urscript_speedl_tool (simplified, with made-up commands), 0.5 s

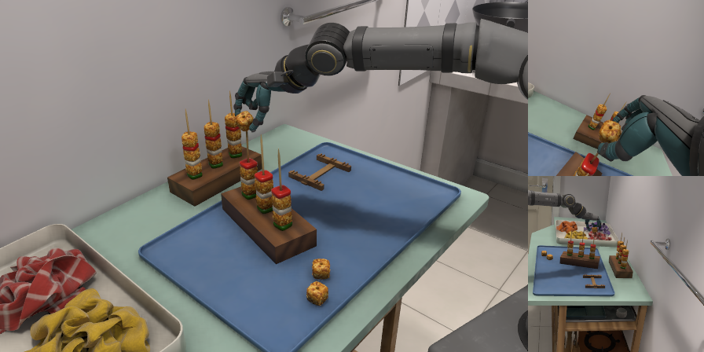R -50 362 819, -40 92 -2, -55 -22 81, 24, tips 13 14 104, 13 65 105, 5 36 62. Base. Camera 578, -2 51 86, 100 5 0

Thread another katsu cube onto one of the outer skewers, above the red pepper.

speedl(in_tool([0.000, 0.000, 0.000, 0.00, 0.00, 0.00]), a=5)
rq_move(216)
set_thumb([0.000, 0.010, 0.000])
set_index([0.000, -0.013, 0.000])
set_middle([0.000, 0.000, 0.000])
set_base([0.000, 0.000, 0.000])
